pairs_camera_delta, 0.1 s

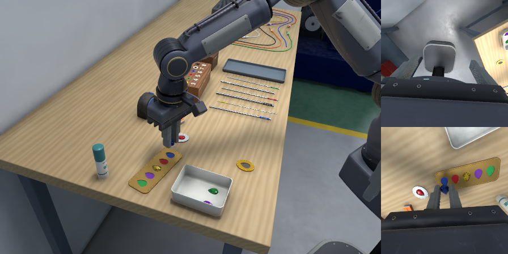R -50 33 751, -5 78 63, -66 45 -61, 17. L 267 112 340, -5 78 62, -59 -53 61, 110. Camera 555, 5 -78 -63

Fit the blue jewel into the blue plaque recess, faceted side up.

R: position x=+0 y=+13 z=+10 rotation rx=+0.0 ry=-0.3 rz=-0.4 grip=-5 | L: position x=+0 y=+0 z=+0 rotation rx=+0.0 ry=-0.1 rz=+0.1
